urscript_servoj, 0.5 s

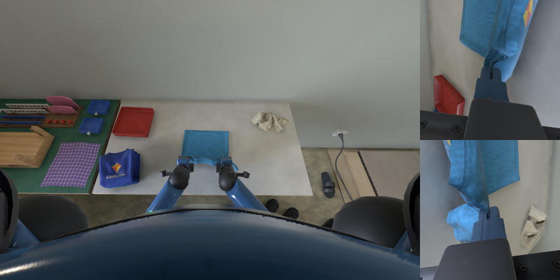R joints -39 -18 104 -32 -55 -40, 413 -73 141, 67 -2 -74, 74 0 67, 2. L joints -27 -23 107 -24 -47 -53, 416 120 140, 68 -1 -74, -74 0 -68, 2. Torso joints 838. Base. Camera 94 0 964, 47 0 -88, 1 -100 0
servoj([-0.6723, -0.3224, 1.8217, -0.5521, -0.9664, -0.6935]) # right
rq_move(248) # right
servoj([-0.4691, -0.3950, 1.8669, -0.4198, -0.8265, -0.9230]) # left
rq_move(250) # left
set_torso([0.838])
set_base([0.000, 0.000, 0.0000])

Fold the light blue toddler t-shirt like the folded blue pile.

servoj([-0.6773, -0.3257, 1.8186, -0.5551, -0.9645, -0.6854]) # right
rq_move(255) # right
servoj([-0.4693, -0.3951, 1.8660, -0.4110, -0.8345, -0.9282]) # left
rq_move(255) # left
set_base([0.000, 0.000, 0.0001])
